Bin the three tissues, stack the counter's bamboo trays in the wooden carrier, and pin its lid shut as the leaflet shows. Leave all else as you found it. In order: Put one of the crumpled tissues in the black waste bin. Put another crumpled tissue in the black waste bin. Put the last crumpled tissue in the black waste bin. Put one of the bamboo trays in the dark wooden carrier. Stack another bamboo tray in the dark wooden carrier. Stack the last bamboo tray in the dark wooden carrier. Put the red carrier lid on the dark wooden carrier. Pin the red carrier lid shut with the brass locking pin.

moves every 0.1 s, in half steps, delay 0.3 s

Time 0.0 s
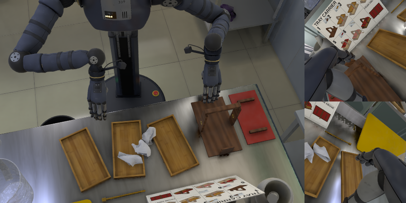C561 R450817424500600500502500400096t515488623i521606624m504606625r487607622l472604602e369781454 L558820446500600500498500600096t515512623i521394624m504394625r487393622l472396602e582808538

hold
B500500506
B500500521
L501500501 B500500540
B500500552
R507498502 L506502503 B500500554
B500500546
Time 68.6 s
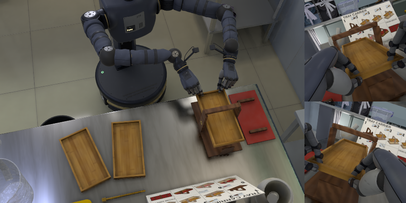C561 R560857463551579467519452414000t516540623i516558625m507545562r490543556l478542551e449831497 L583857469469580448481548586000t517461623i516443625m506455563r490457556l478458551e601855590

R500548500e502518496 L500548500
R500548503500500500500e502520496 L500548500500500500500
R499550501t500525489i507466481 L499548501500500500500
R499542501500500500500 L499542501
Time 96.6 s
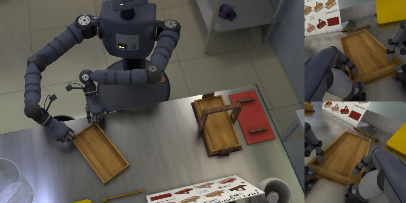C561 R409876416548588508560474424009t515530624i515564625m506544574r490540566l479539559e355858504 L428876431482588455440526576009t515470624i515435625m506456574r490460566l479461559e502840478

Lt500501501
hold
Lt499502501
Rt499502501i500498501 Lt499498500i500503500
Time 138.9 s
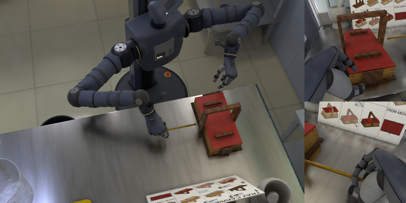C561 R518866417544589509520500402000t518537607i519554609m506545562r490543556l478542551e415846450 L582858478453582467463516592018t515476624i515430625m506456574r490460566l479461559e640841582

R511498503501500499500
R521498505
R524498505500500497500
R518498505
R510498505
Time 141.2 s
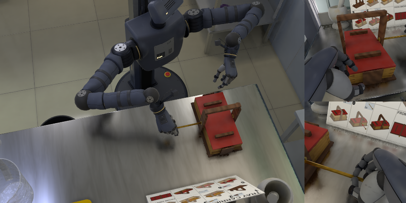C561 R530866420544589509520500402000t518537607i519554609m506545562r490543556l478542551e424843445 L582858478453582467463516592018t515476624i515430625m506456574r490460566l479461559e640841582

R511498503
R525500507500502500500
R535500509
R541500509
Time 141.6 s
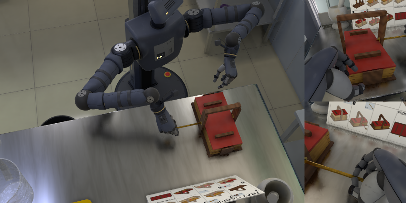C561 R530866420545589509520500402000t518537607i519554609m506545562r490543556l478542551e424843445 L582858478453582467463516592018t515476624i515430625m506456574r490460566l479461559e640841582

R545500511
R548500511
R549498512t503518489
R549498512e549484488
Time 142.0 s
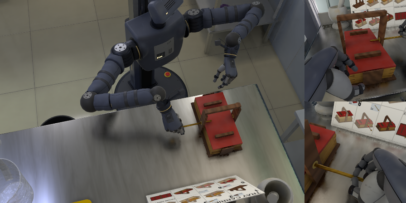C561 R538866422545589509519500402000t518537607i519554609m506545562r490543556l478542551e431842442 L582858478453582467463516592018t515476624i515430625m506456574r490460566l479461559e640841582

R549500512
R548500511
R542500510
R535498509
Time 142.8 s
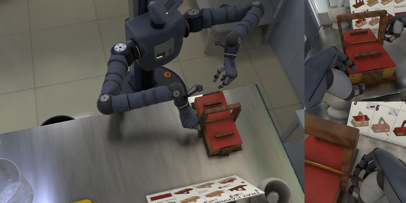C561 R556866426544589509519500402000t518537607i519554609m506545562r490543556l478542551e451838437 L582858478453582467463516592018t515476624i515430625m506456574r490460566l479461559e640841582

Rt502514492i503485489
Rt501505498i501495497
Rt500499500i500501500
Rt500498500i500502500
Rt500496500i500504500
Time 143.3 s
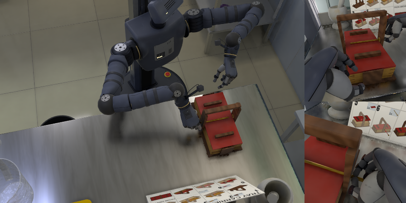C561 R557866426545589509519500402000t518537607i519554609m506545562r490543556l478542551e452838436 L582858478453582467463516592018t515476624i515430625m506456574r490460566l479461559e640841582

Rt500495500i499505500
Rt499490499i498512499m500499505r500498503l501499504
Rt499492500m500498507r500499503l500499503
Ri499507499m500499508r500498507l501498506
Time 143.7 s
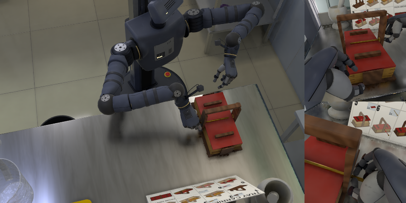C561 R557866426545589509519500402000t518535607i519556609m506545562r490543556l478542551e452838436 L582858478453582467463516592018t515476624i515430625m506456574r490460566l479461559e640841582

Rt500499500m500499507r500500504l500500503
Rr500500504l500500503
Rm500500503r500500503l500500502
R500498500r500500503
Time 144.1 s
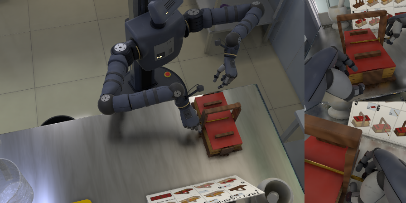C561 R557866426545589509519500402015t517526607i517568608m506544570r490541561l478540556e452838436 L582858478453582467463516592018t515476624i515430625m506456574r490460566l479461559e640841582

R497492500500500497500r500499503
R494486500500500494500r499499503l501500501
R490490498503500489500r500499502
R487496498504498483500r500499500
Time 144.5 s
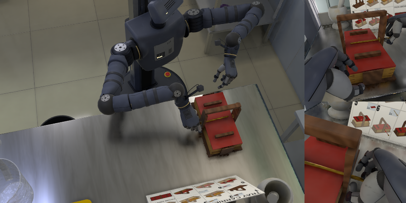C561 R557866426545589509519500402014t517526606i517568608m506544574r490541565l478540558e452838437 L582858478453582467463516592018t515476624i515430625m506456574r490460566l479461559e640841582

R485502495504498480500r500500499l500499501
R483502496504498480500
R483504496504498480500
R485504498505498479500
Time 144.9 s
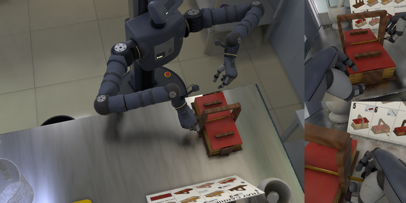C561 R555864426553584511520500402014t517527606i517568608m506544574r490540567l479540559e447840437 L582858478453582467463516592018t515476624i515430625m506456574r490460566l479461559e639841582

R485502498505498479500
R485502495504498480500
R485504495504498480500
R486504497504498480500
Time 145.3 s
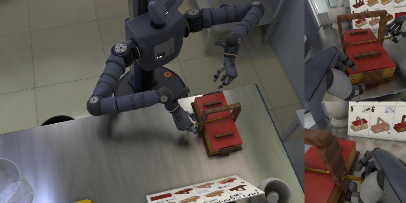C561 R552864425565575514521500402014t517527606i517568608m506544574r490540566l478539560e438846438 L582858478453582467463516592018t515476624i515430625m506456574r490460566l479461559e639841582

R487510498505498485500e471512513
R492514500503500489500
hold
R500504500
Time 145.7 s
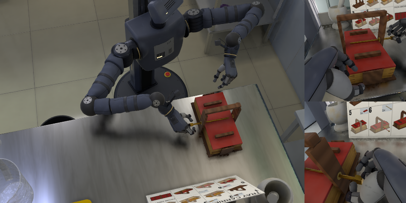C561 R550865424574566517523500403014t517527606i517568608m506544574r490540566l478539560e430851441 L582858478453582467463516592018t515476624i515430625m506456574r490460566l479461559e639841582

R500500500
hold
hold
hold
R499500499t500505500i500495500
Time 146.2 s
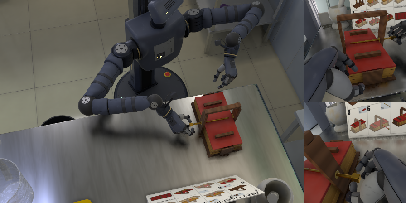C561 R549866424577562518523500403014t517527606i517568608m506544574r490540566l478539560e427852442 L582858478453582467463516592018t515476624i515430625m506456574r490460566l479461559e640841582

R497500497
Ri500495500
Ri501495500
Rt500501500i501495500
Rt500501500i501495500
Rt500503500i500495500
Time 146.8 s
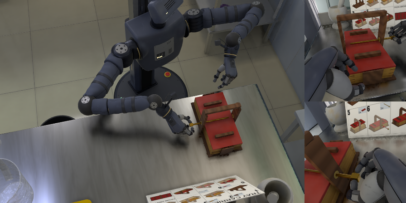C561 R549866424577562518523500403008t517531606i518563608m506544574r490540566l478539560e427852443 L582858478453582467463516592018t515476624i515430625m506456574r490460566l479461559e640841582

Rt500499500i500499500
R504500502t500502498i500498498m500500499r500500499l501500499
R511500503t501504497i501496496m500500497r500500497l501500497
R514500503t501506497i501495497
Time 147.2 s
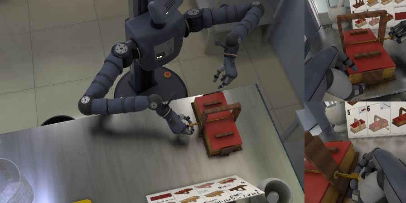C561 R549866424577562518523500403004t517532607i518558608m506544574r490540566l478539560e427852443 L582858478453582467463516592018t515476624i515430625m506456574r490460566l479461559e640841582

R514498503m500500497r500500497l501500497
Rt501505498i501493498m500500497r500500497l501501497
Rm500500497r500500497
R500500500i501493497m500500497r500500497l500500498
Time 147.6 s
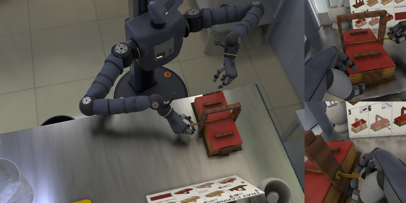C561 R550866424577562518523500403003t517533606i518558607m507544572r490540564l479539557e428852442 L582858478453582467463516592018t515476624i515430625m506456574r490460566l479461559e640841582

Rm500500497r500500497l500500498
hold
Rm500500497r500501497l500501498
hold
hold
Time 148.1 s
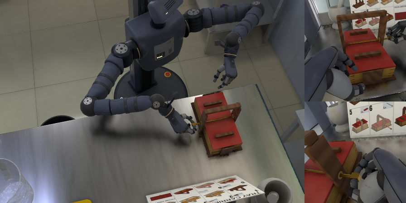C561 R551866425577562518523500403003t518533606i518558608m507544567r490540560l479540553e429852441 L582858478453582467463516592018t515476624i515430625m506456574r490460566l479461559e640841582

R506500500m500501498r500501499l500501499
R511500503
R514500503
R514500503t500505497r499501499
R513500502
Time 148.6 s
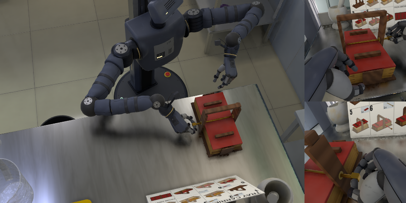C561 R552866425577562518523500403003t518533606i518558608m507544563r490541557l478541552e430852441 L582858478453582467463516592018t515476624i515430625m506456574r490460566l479461559e640841582

R514500503
R514500503
R514500503
R514500503
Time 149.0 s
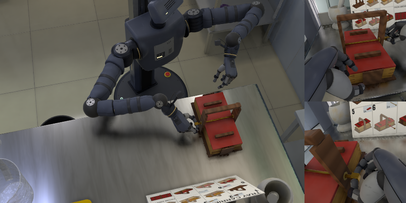C561 R555866426577562518523500403003t517533606i518558608m507545563r490542556l478541551e433852440 L582858478453582467463516592018t515476624i515430625m506456574r490460566l479461559e640841582

R513500502
R507500502
hold
hold
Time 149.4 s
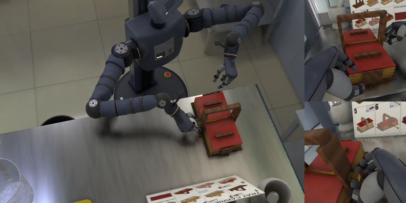C561 R558866426577562518523500403003t517533606i518558608m507545563r490542556l478541551e436852439 L582858478453582467463516592018t515476624i515430625m506456574r490460566l479461559e640841582

hold
Rt500504498i501495498r500501500
Rt500501499i500498499
Rt500499500i500501500r500499500
Rt500497501i500502500r500499500
Rt500496500i500503500
Rt500495501i499504500
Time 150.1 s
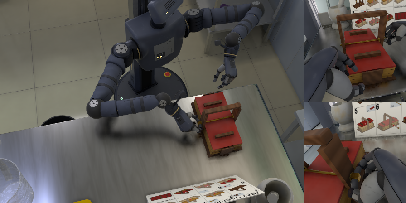C561 R558866426577562518523500403003t517533606i518558608m507545563r490542556l478541551e437852438 L582858478453582467463516592018t515476624i515430625m506456574r490460566l479461559e640841582

Rt499489499i498513499m500499505r500499504l500500503
Rt499491500i498513499m500498507l500499503
Rt500492501m500499509r500499507l501498506
Rt500497500
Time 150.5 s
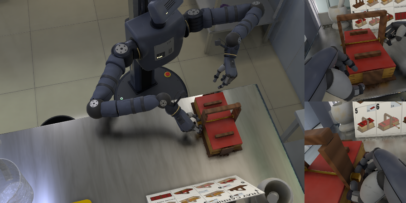C561 R559866426577562518523500403009t517529607i518561608m507545563r490541556l478541551e437852438 L582858478453582467463516592018t515476624i515430625m506456574r490460566l479461559e640841582

Rm500501504r500500504l500500503
Rr500500502l500500502
R497498500m500500502r500500502l500500502 L501498501
R486494497 L505492506
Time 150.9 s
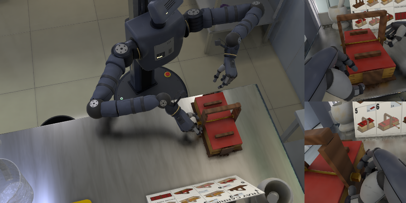C561 R559867426577562518523500403024t517519607i516574607m507543572r490540563l479539557e437852438 L582858478453582467463516592018t515476624i515430625m506456574r490460566l479461559e640841582

R473488495 L511486512
R462480500497500503500 L516480518
R453474511495500507500e460476518 L520476522
R448466529492500515500 L523476522
R445458550489500524500 L523476522
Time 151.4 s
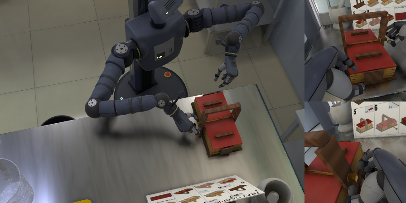C561 R556865426577562518522500403025t517519606i516574607m507543574r490540566l478539559e434852439 L583856479453582467463516592018t515476624i515430625m506456574r490460566l479461559e639841584

R448456558486500526500 L523474522
R449458557486500526500 L522476521
R460466545488500522500 L519480518
R472476531492500515500 L515484513
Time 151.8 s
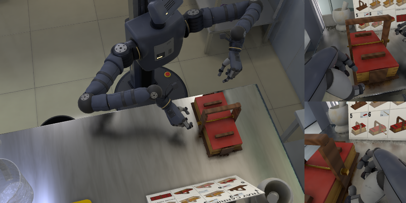C561 R545859431570570514522497403025t516519606i516574607m507543574r490540566l478539559e427846443 L588851484453582467463516592018t515476624i515430625m506456574r490460566l479461559e639842590

R486490518497500508500 L510490508
R497496506
hold
hold
